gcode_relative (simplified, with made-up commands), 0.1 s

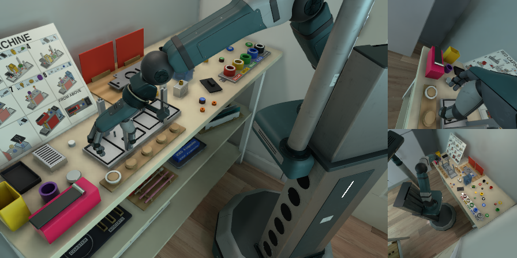R 46 656 937, 0 2 -100, 0 100 2, 55, tips 15 12 124, 24 82 125, 6 82 125. Base. Camera -496 670 1471, 69 -29 -66, -33 -94 7

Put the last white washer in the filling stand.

G91 G1 X-7.4 Y4.9 Z-11.4 A-0.1 B0.0 C0.6 S54.6
